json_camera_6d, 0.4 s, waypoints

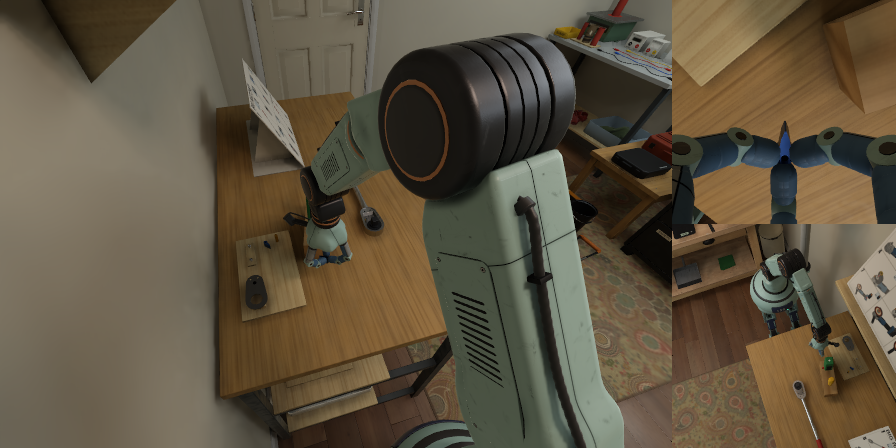R -22 89 736, -1 67 75, 77 -48 43, 7, tips 0 -12 133, 11 7 133, -9 5 132. Base. Head -16 48. Camera 702, 0 -67 -74
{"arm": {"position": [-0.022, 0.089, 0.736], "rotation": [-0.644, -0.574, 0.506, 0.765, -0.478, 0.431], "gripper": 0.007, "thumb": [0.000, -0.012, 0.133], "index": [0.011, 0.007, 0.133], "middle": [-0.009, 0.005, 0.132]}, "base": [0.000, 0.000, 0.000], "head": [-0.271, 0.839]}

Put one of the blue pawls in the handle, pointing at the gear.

{"arm": {"position": [0.060, 0.073, 0.752], "rotation": [-0.960, -0.208, 0.185, 0.279, -0.715, 0.641], "gripper": 0.000, "thumb": [0.000, -0.010, 0.132], "index": [0.007, 0.005, 0.131], "middle": [-0.008, 0.005, 0.131]}, "base": [0.000, 0.000, 0.000], "head": [-0.271, 0.838]}
